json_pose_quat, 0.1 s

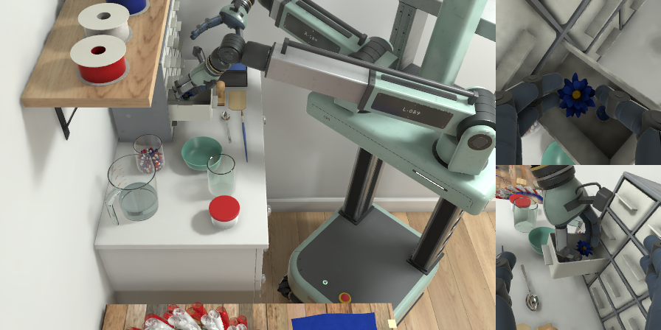R 309 -523 241, 90 29 -32, 40 -84 37, 126, tips 0 -75 146, 12 74 147, -12 74 147. L 442 -516 145, 22 -56 -80, -93 14 -35, 34, tips 0 26 145, 12 -24 146, -12 -27 147. Camera 1140 397 1083, -49 -46 -74, -70 72 1
{"right": {"position": [0.309, -0.523, 0.241], "rotation": [0.028, 0.763, 0.283, 0.581], "gripper": 0.126, "thumb": [0.000, -0.075, 0.146], "index": [0.012, 0.074, 0.147], "middle": [-0.012, 0.074, 0.147]}, "left": {"position": [0.442, -0.516, 0.145], "rotation": [0.089, 0.583, -0.748, 0.304], "gripper": 0.034, "thumb": [0.000, 0.026, 0.145], "index": [0.012, -0.024, 0.146], "middle": [-0.012, -0.027, 0.147]}}

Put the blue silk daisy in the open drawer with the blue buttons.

{"left": {"position": [0.447, -0.523, 0.123], "rotation": [0.089, 0.584, -0.747, 0.305], "gripper": 0.032, "thumb": [0.000, 0.025, 0.145], "middle": [-0.012, -0.024, 0.146]}}
